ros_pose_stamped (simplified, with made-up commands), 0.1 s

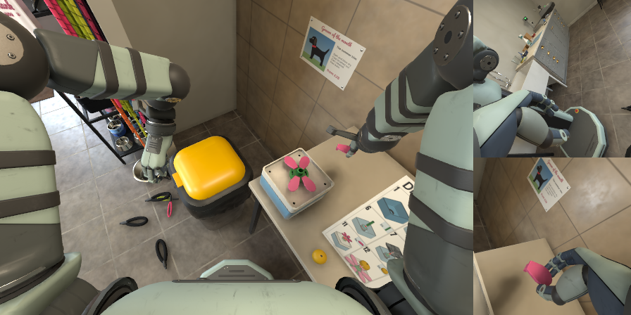R 470 -344 202, 0 0 -100, 76 -65 0, 23, tips 13 21 104, 20 58 105, 5 55 105, -9 36 46. L 388 199 230, 1 0 -100, 96 -28 1, 34, tips 12 -16 105, 20 -63 105, 6 -63 105, -9 -34 55. Base. Head 0 57. Camera 125 0 701, 54 0 -84, 0 -100 0
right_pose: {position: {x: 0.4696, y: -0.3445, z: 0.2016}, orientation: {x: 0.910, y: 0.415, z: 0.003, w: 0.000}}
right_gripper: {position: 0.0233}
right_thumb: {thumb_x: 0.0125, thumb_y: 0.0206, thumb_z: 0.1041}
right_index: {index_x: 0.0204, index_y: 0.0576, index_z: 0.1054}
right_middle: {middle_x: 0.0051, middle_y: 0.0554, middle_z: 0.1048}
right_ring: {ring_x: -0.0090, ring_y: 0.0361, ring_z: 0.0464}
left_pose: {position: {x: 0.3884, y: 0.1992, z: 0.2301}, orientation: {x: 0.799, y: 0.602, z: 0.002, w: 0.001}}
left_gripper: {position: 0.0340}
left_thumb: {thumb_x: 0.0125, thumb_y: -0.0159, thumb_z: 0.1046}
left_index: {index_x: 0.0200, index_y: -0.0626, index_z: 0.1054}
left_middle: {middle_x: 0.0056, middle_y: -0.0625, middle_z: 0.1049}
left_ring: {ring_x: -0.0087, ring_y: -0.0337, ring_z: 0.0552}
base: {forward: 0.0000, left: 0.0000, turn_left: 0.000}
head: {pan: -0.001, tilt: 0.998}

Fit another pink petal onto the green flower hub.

right_pose: {position: {x: 0.4566, y: -0.3126, z: 0.1869}, orientation: {x: 0.872, y: 0.489, z: 0.002, w: 0.000}}
right_gripper: {position: 0.0088}
right_thumb: {thumb_x: 0.0133, thumb_y: 0.0322, thumb_z: 0.1016}
right_index: {index_x: 0.0190, index_y: 0.0501, index_z: 0.1037}
right_middle: {middle_x: 0.0050, middle_y: 0.0516, middle_z: 0.1036}
right_ring: {ring_x: -0.0090, ring_y: 0.0362, ring_z: 0.0463}
left_pose: {position: {x: 0.3880, y: 0.1992, z: 0.2303}, orientation: {x: 0.799, y: 0.602, z: 0.002, w: 0.001}}
left_thumb: {thumb_x: 0.0124, thumb_y: -0.0160, thumb_z: 0.1046}
left_index: {index_x: 0.0200, index_y: -0.0627, index_z: 0.1054}
left_middle: {middle_x: 0.0056, middle_y: -0.0619, middle_z: 0.1049}
left_ring: {ring_x: -0.0087, ring_y: -0.0337, ring_z: 0.0553}
head: {pan: -0.003, tilt: 0.997}
